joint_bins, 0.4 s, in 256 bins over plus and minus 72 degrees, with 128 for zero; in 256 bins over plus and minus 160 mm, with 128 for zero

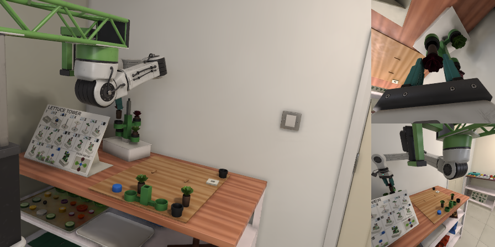R joints 8 104 -97 77 -84 91 -67, 818 273 287, 12 -13 -99, 71 71 0, 44. Torso joints 499. Base. Camera -458 -707 570, 89 40 -21, 43 -90 10

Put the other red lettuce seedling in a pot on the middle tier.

128 127 127 129 127 127 129 119 128 128 128 128
